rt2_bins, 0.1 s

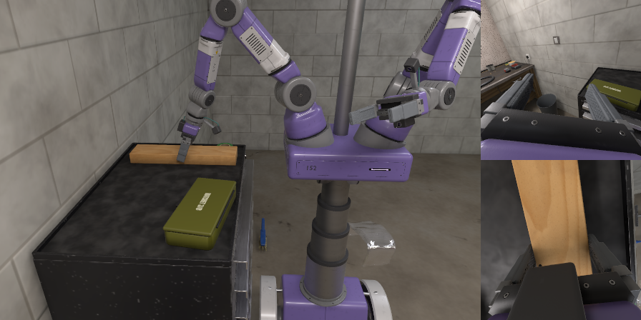R -10 -557 28, 0 -34 -94, -100 0 -1, 93. L 406 -39 306, 58 -81 -7, -78 -53 -33, 94. Camera 1139 -278 536, -91 -6 -42, -6 100 0

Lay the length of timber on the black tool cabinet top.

0 128 128 128 128 127 128 31 128 128 128 128 128 128 0
